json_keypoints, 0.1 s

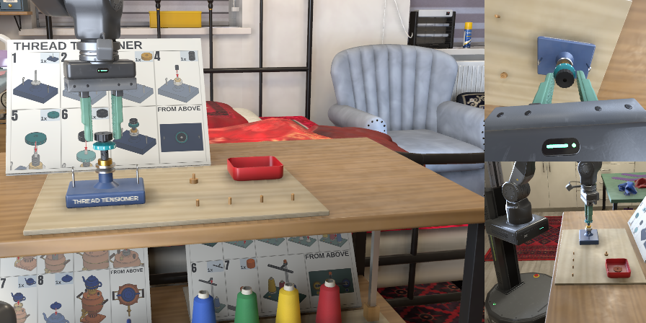R 526 23 127, -1 0 -100, -75 66 1, 36. Camera -282 -607 328, 88 40 -24, 42 -91 0
{"arm": {"points": [527.6, 22.4, 246.5, 547.6, 4.2, 126.3, 505.2, 41.3, 126.8]}}

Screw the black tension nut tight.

{"arm": {"points": [526.9, 22.4, 245.8, 553.7, 15.8, 125.7, 499.1, 29.7, 126.0]}}
